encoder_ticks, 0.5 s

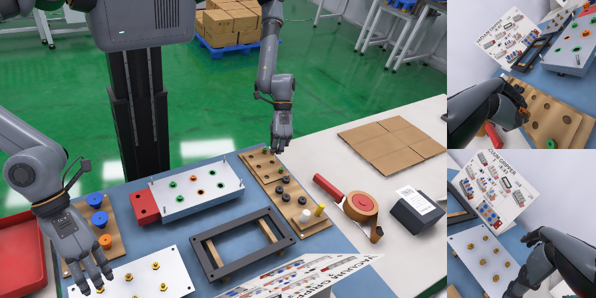R joints 35 78 -68 111 34 -32 55, 557 -285 193, 0 1 -100, 97 25 0, 96, tips 17 -13 122, 29 106 123, 6 107 125, -18 107 121. L joints -35 72 -23 118 21 -16 30, 341 356 98, 1 0 -100, -92 38 -1, 6, tips 17 -37 123, 25 -61 124, 6 -58 124, -13 -41 58. Torso joints 858. Base. Camera 937 -230 821, -62 39 -68, 46 88 9
2444,2939,1270,3306,2440,1685,2676,96,17,-13,122,29,106,123,6,107,125,-18,107,121,1650,2870,1791,3395,2281,1869,2389,6,17,-37,123,25,-61,124,6,-58,124,-13,-41,58,858,0,0,2048

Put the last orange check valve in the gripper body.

2444,2940,1270,3307,2440,1685,2676,96,17,-13,122,29,106,124,6,107,125,-18,107,121,1767,2701,1685,3532,2137,1580,2432,0,19,-56,116,24,-50,121,6,-49,120,-13,-42,56,858,0,0,2048
